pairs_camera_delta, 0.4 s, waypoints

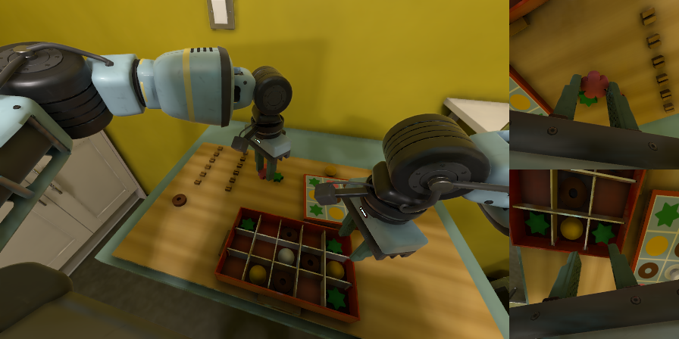R 180 136 336, -1 72 69, -11 -69 72, 36. L 27 4 479, 0 72 69, -59 -56 58, 33. Base. Head 15 44. Camera 407, 0 -72 -69

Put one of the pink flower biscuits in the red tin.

R: position x=+95 y=-85 z=+86 rotation rx=+0.0 ry=-18.8 rz=-18.0 | L: position x=+33 y=+79 z=-94 rotation rx=-0.5 ry=-19.9 rz=-18.4 grip=-1 | base forward=+0 left=+0 turn_left=+0.0
